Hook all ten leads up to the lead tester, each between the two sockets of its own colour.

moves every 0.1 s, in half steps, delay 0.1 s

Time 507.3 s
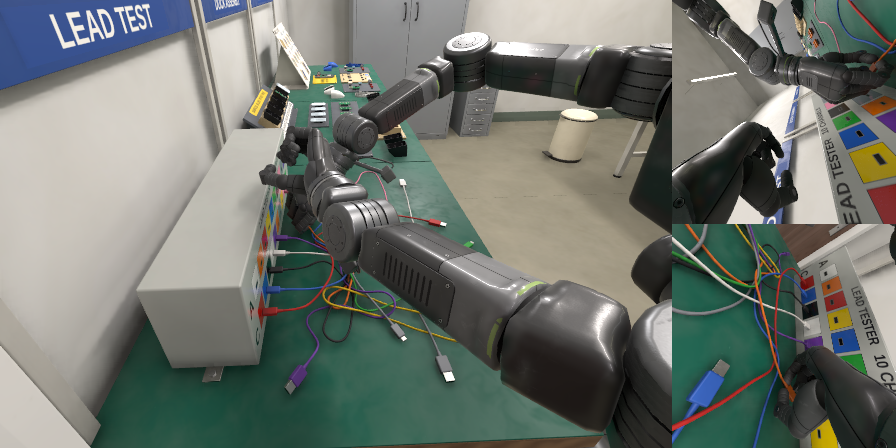C534 R481607405464591519454500411000t518538606i518557608m507543572r490541564l479540558e570535456 L472556378409498542459522412010t518471606i517435608m506457574r490459566l478461560e550546273

hold
hold
Rt500499500i500501500m499500501l500500501
Rt499494502i499506501
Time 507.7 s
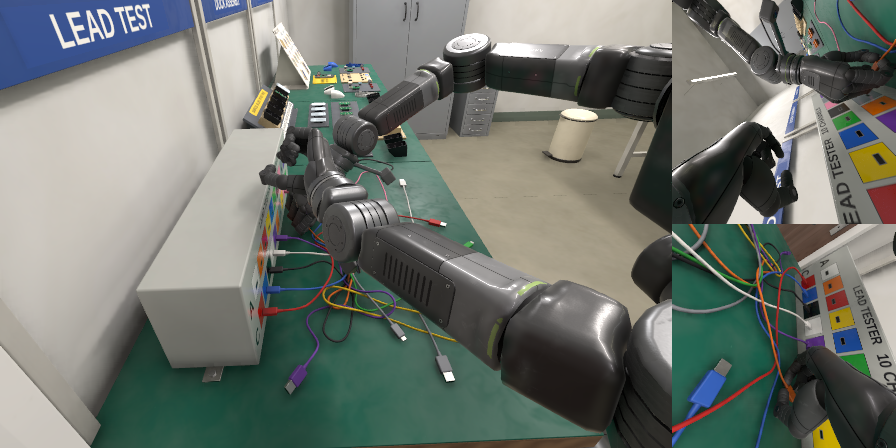C534 R481608405463591519454500411000t518538606i519557607m507543572r490541564l479540558e570536455 L472556378409498542459523412010t518471606i517435608m506457574r490459566l478461560e550546273

Rt499489501i498511500m500500502r500499501
Rt499488501i498511501m500500502l500500501
Rt500489500i499509500r500500501
Rt500492500i499506500
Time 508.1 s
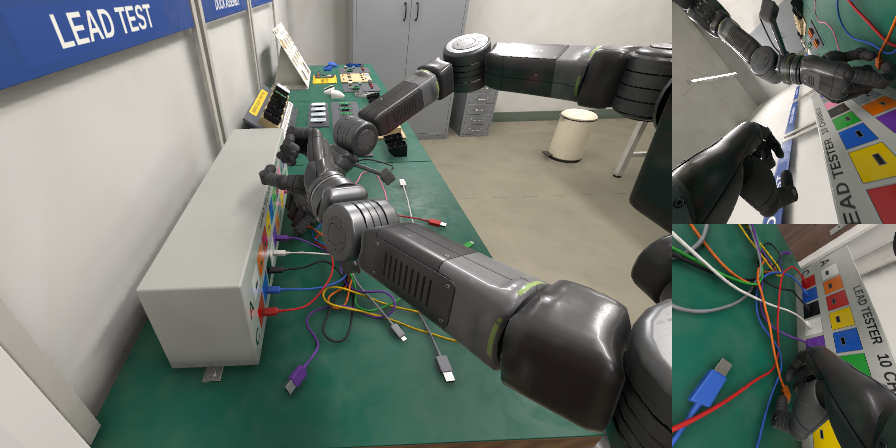C534 R481608405464591519454500411013t517527606i517567607m506543574r490540565l478540559e570536455 L472556378409498542459522412010t518471606i517435608m506457574r490459566l478461560e550546273

Ri499505501
Rl501499500
Rt500503500i500498500m500500499
Rt501511497i502491497m500500497r500500497l500500498
